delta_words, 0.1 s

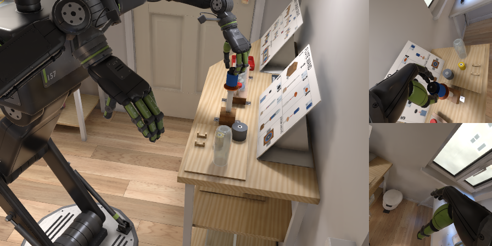R -90 420 579, 0 100 0, 91 0 -42, 96, tips 15 -12 123, 21 106 124, 4 106 125, -13 107 122, -28 104 102. L 190 590 1153, 0 100 0, -58 0 81, 37, tips 15 -21 124, 24 -73 125, 6 -73 125, -10 -40 65, -21 -39 59. Base. Camera 1623, 2 59 81, 100 -3 0

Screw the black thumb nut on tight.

R right 0 tipaway 0 L right 1 near 1 ccw 2t500500500i500499500m500500500r500500501l500500501 B500500500
